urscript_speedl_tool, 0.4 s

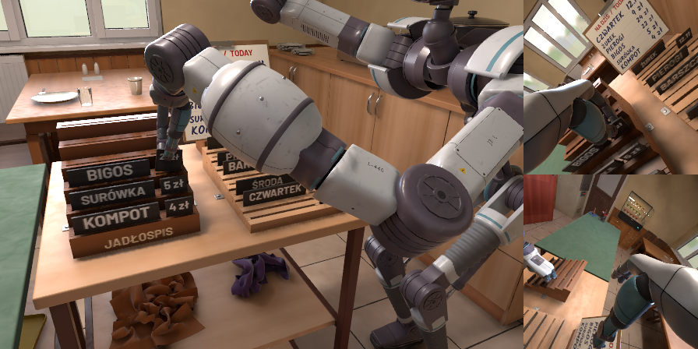R -156 -57 1051, 0 100 0, -95 0 -30, 119, tips 21 -14 152, 30 130 154, 6 130 155. L -196 298 767, -21 98 5, 33 12 -94, 0, tips 22 -46 153, 33 -67 154, 9 -65 154. Base. Camera 454, 0 42 91, 100 -1 0

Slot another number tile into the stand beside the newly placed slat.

speedl(in_tool([0.000, 0.000, 0.000, 0.00, 0.00, 0.00]), a=5) # right
rq_move(0) # right
set_thumb([0.000, 0.000, 0.000]) # right
set_index([0.000, 0.000, 0.000]) # right
set_middle([0.000, 0.000, 0.000]) # right
speedl(in_tool([-0.001, 0.005, 0.018, 0.01, 0.19, -0.02]), a=5) # left
rq_move(255) # left
set_thumb([-0.003, 0.000, 0.002]) # left
set_index([0.002, -0.002, 0.002]) # left
set_middle([0.000, 0.000, 0.000]) # left
set_base([0.000, 0.000, 0.000])
